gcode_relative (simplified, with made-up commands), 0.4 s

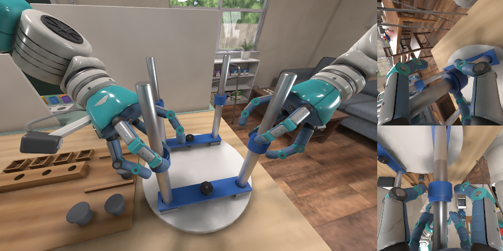R 329 -171 1009, -5 75 -66, -74 42 53, 63, tips 0 -40 123, 39 0 123, 0 36 123, -37 0 123. L 307 10 1010, -41 -64 -66, -35 77 -53, 62, tips 0 39 123, 37 0 123, 0 -36 123, -42 0 124. Base. Head -8 36. Camera 163 -12 1171, 80 -11 -59, -14 -99 0

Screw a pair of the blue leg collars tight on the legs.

T1 G91 G1 X-4.4 Y-1.9 Z0.9 A0.1 B0.2 C22.1 S64.3
T1 M100 (middle) 0.0 1.0 0.1
T2 G91 G1 X5.3 Y-3.0 Z0.7 A-0.3 B0.2 C23.6 S64.2
T2 M100 (index) 1.0 0.0 -0.3
T2 M100 (middle) 0.0 -0.9 0.0
